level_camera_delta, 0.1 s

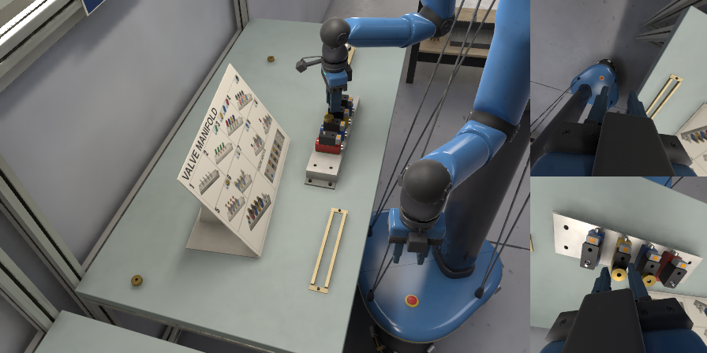R 121 840 1046, 0 100 0, 15 0 -99, 33. L 217 813 513, 0 100 0, -99 0 13, 36. Base. Camera 953, -6 73 68, 100 9 0

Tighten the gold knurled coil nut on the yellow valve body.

R500499500500500500467 L500500500
